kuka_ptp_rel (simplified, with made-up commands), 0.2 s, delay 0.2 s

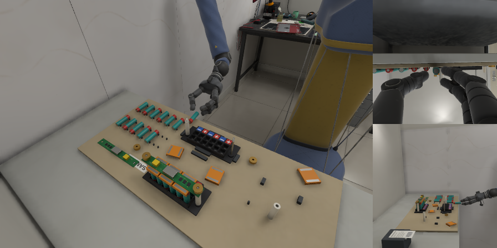R joints 71 87 -143 120 64 -19 -22, 566 -586 33, 97 -1 -24, 3 100 8, 27, tips 0 -26 176, 15 24 178, -15 24 178. Torso joints 714. Base. Camera 1147 -312 529, -64 -37 -67, -46 88 -5

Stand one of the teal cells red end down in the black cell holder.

PTP_REL {A1 -2.00, A2 -1.95, A3 0.35, A4 -1.38, A5 4.17, A6 0.21, A7 1.77}
GRIP(27.3)
